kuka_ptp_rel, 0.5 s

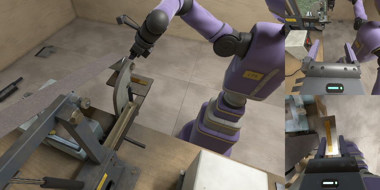R joints 14 121 -2 94 -91 95 90, 281 -477 274, 0 -53 -85, -100 0 0, 34. L joints 77 44 -21 86 -41 90 -41, 348 121 369, -16 -98 -15, -99 16 -4, 68. Torso joints 310. Camera 705 -243 649, -57 -26 -78, -39 92 -3

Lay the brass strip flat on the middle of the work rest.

END
